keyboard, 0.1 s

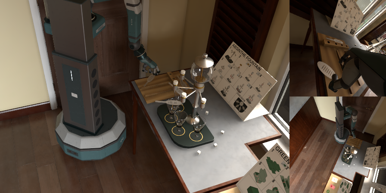R 86 1366 1712, 0 100 1, 90 0 -45, 27, tips 16 18 107, 16 76 108, 6 43 74. Base. Camera 1415, 2 67 74, 100 -4 0

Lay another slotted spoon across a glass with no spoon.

> f6 x1
